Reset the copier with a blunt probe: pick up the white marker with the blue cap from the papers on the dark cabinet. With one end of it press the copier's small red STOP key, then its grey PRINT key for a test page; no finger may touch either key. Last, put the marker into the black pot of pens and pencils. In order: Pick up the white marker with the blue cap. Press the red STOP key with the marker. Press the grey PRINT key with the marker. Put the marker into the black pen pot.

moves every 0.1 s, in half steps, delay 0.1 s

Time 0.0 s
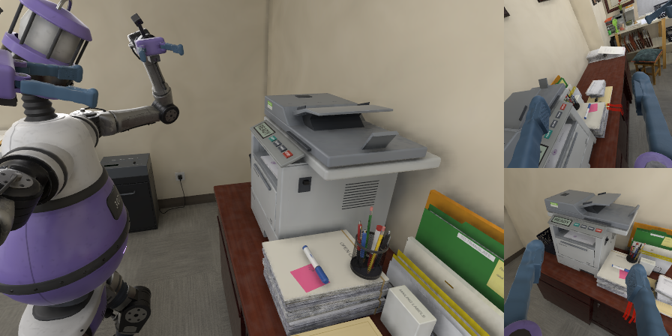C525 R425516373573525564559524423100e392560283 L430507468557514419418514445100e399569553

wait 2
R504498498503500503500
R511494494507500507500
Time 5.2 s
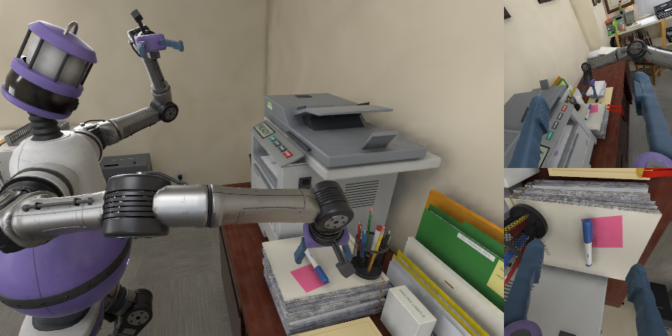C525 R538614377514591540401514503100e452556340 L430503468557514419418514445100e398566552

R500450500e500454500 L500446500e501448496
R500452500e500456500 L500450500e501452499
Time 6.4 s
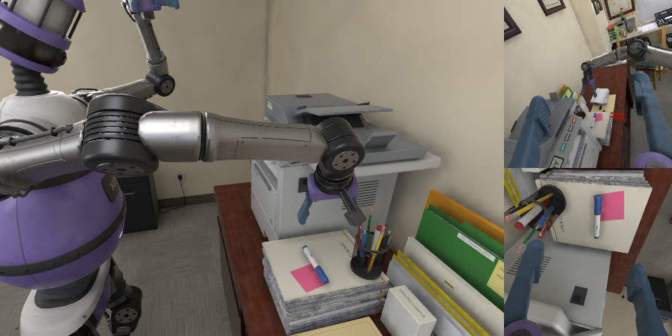C525 R538587377514591540401514503100e452528340 L430476468557514419418514445100e398538552

hold
hold
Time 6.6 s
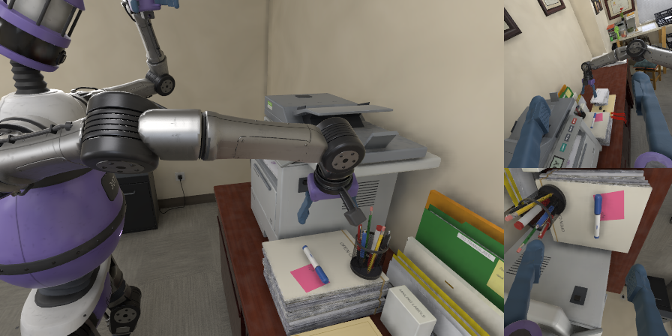C525 R538587377514591540401514503100e452528340 L430476468557514419418514445100e398538552

hold
R500498500
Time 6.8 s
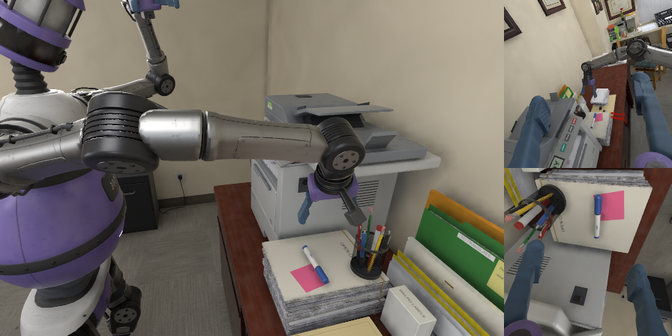C525 R538587377514591540401514503100e452528340 L430476468557514419418514445100e398538552

R500496500
R500490497499500499500
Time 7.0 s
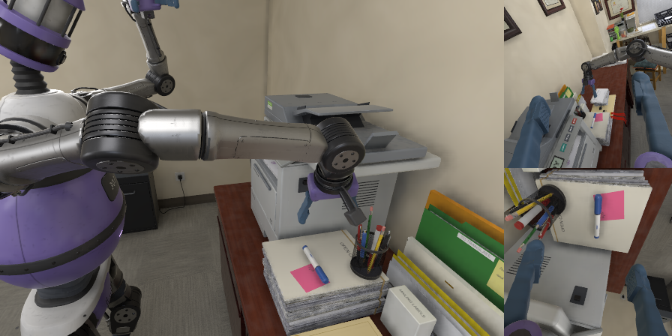C525 R538587377514591540401514503100e452528340 L430475468557514419418514445100e398538552

R498480496498500496500
R497470495498500496500
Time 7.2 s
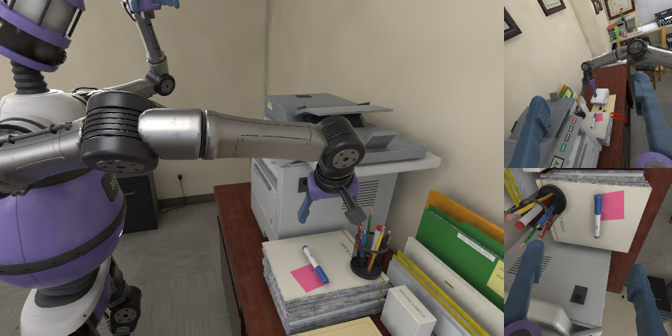C525 R538586377514591539401514503100e452527340 L430476468557514419418514445100e398538552

R497464492498500496500
R495456490497500495500
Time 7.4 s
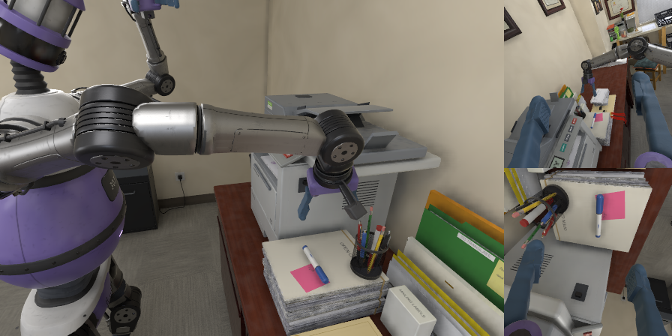C525 R538583376516591539401516503100e451525339 L430475468557514419418514445100e398538552

R492448488497502492500
R489440488497502492500
